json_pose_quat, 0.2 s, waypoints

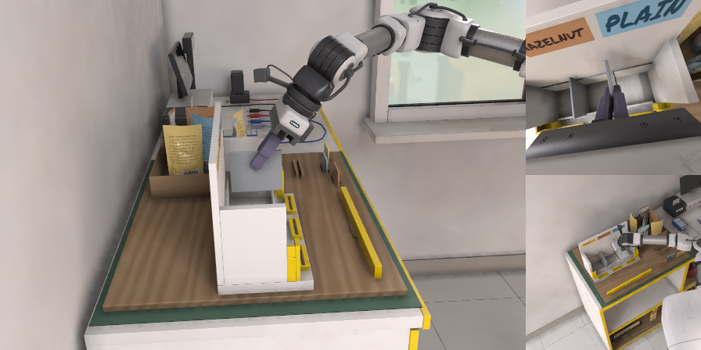R 837 299 154, 55 22 -80, 38 -92 1, 4. Base. Camera 499 1170 527, 32 -86 -40, -94 -34 -3
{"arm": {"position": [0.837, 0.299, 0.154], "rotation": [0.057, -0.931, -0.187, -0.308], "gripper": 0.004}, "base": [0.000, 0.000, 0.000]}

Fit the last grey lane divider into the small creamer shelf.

{"arm": {"position": [0.848, 0.306, 0.149], "rotation": [0.055, -0.932, -0.187, -0.307], "gripper": 0.000}}
